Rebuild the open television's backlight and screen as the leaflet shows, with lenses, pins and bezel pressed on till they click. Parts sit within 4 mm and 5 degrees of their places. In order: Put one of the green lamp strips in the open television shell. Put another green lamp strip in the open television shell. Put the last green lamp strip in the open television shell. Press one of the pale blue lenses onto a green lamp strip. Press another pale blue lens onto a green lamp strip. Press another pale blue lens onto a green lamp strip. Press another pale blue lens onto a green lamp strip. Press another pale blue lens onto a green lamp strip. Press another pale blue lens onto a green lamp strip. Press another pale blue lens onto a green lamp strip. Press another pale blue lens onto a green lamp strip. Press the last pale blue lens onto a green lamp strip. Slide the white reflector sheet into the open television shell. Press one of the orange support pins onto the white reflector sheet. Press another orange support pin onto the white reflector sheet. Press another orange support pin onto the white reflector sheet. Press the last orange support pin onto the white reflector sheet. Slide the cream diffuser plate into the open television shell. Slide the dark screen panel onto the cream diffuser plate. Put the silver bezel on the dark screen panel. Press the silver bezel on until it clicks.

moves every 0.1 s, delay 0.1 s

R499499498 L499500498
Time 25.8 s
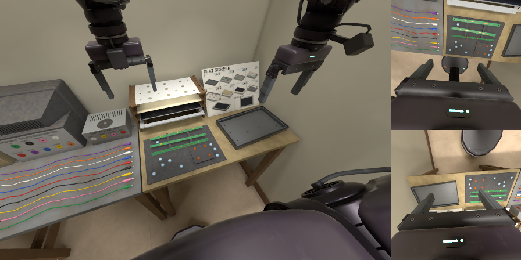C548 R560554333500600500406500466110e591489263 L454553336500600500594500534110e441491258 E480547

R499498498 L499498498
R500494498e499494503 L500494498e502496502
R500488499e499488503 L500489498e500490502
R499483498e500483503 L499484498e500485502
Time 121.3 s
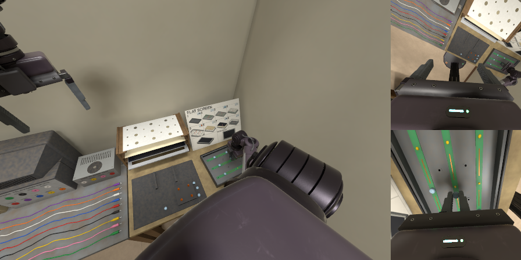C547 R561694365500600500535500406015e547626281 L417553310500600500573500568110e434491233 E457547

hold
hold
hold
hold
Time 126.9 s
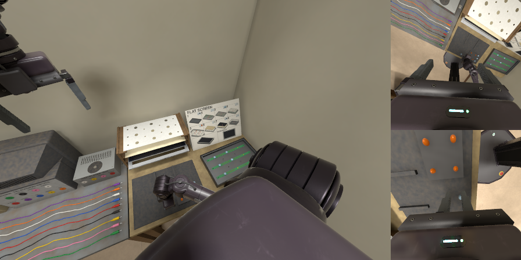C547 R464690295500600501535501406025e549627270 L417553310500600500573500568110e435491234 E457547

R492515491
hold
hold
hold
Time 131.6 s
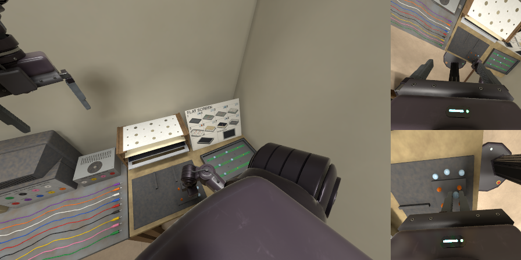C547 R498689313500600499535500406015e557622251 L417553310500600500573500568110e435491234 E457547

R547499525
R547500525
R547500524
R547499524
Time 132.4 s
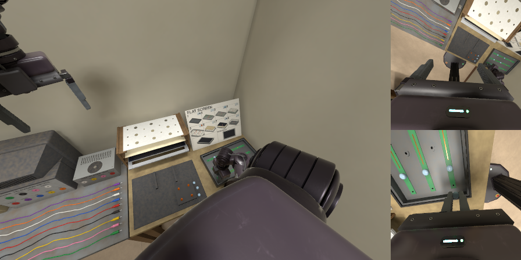C547 R540689335499600499535500406015e537626257 L417553310500600500573500568110e435491233 E457547

R548498525e500505531
R548498524
R545501522
R534510517
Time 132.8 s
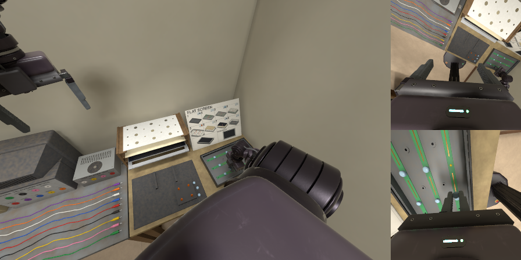C547 R560689346499600499535500406015e540627270 L417553310500600500573500568110e435491233 E457547

R521515511
R510510503
hold
hold
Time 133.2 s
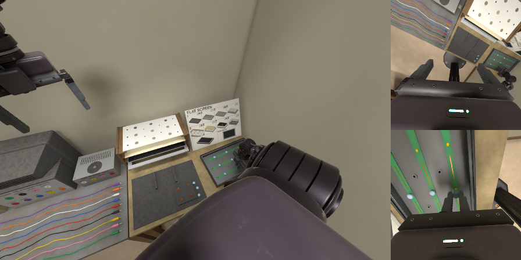C547 R568694350500600499535500406015e549626271 L417553310500600500573500568110e434491233 E457547

hold
hold
hold
hold
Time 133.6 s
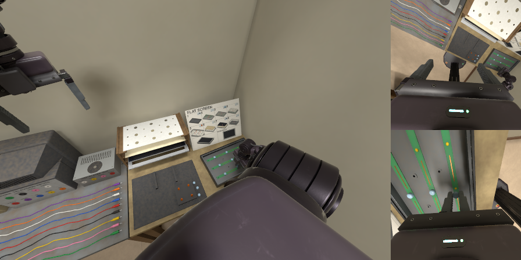C547 R568694350500600500535500406015e549626271 L417553310500600500573500568110e435491233 E457547

hold
hold
hold
hold
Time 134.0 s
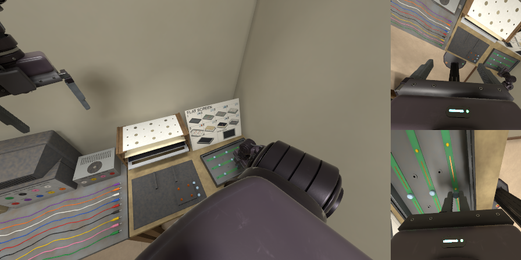C547 R568694350500600500535500406015e549626271 L417553310500600500573500568110e434491233 E457547

hold
hold
hold
R503505499
R505510500
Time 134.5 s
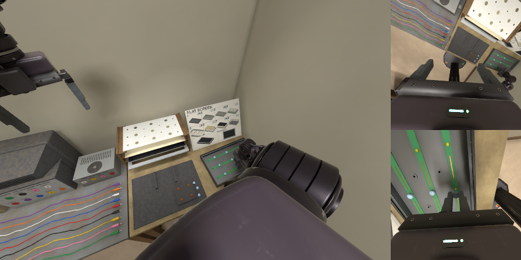C547 R569695350500600500535500406015e551626271 L417553310500600500573500568110e435491233 E457547

R504510500
R501508500
R500507499
R500507498
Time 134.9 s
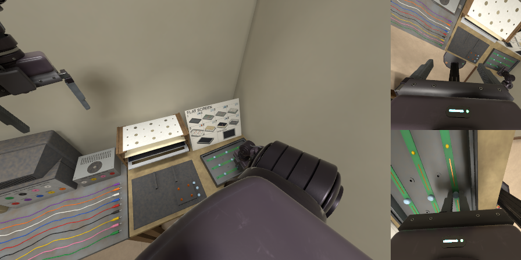C547 R569700350500600500535500406015e555625271 L417553310500600500573500568110e434491233 E457547

R499507498501499500500
R499510497
hold
hold
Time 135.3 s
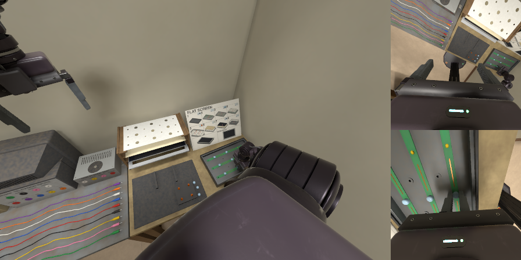C547 R570700352501600501536501407015e558625272 L417553311500600500573500568110e435491235 E457547

hold
hold
R499504498
R499500499499500501510
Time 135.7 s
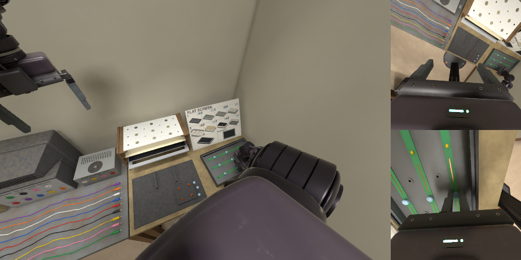C547 R570700351500600501536501407015e557625271 L417553311500600500573500568110e435491235 E457547

R499499499
hold
hold
hold
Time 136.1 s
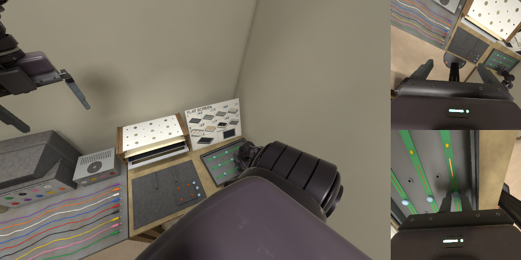C547 R569700350500600500536500407025e556625271 L417553310500600500573500568110e435491233 E457547

hold
R500495498
R497480498
R490466496
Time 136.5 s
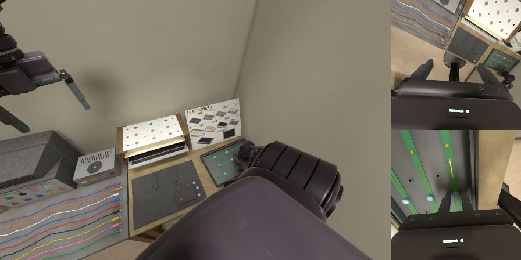C547 R569696350500600500536500407025e552626271 L417553310500600500573500568110e434491233 E457547

R475470488502500499500
R461481481504499498500
R454489478504499498500
R452494478504499498500
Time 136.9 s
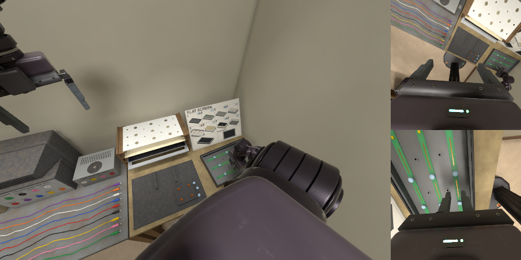C547 R554687344502600505537504407025e542627261 L417553310500600500573500568110e435491233 E457547

R453497477505499499500
R454498474504499500500
R454500470501499501500
R454501467498500501500
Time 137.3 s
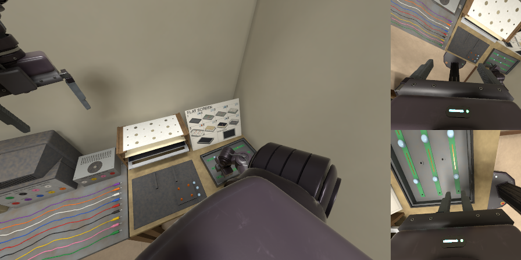C547 R533686333503599510538508408025e556621248 L417553310500600500573500568110e435491234 E457547

R456502465496501501500
R457503463496501502500
R459504462496501502500
R462507464496501502500
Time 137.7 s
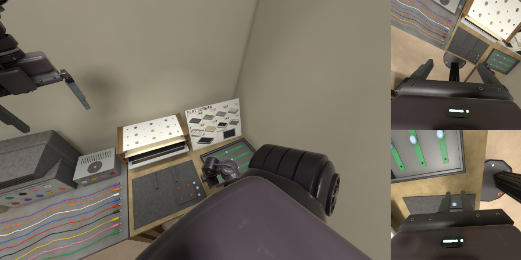C547 R515687318502600504536503407025e562618245 L417553310500600500573500568110e435491234 E457547

R471516473497501502500
R483523482498500501500
R493516492499500501500
R498505497
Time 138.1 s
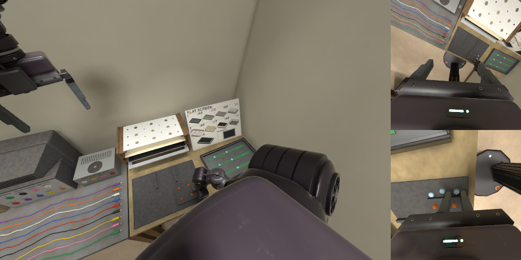C547 R506695309500600500536500407025e568618252 L417553310500600500573500568110e435491234 E457547

hold
hold
hold
hold
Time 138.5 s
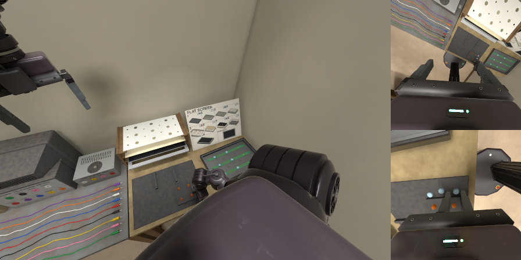C547 R506695309500600500535500406025e569618252 L417553310500600500573500568110e435491234 E457547

hold
hold
hold
R500505499
R500511499
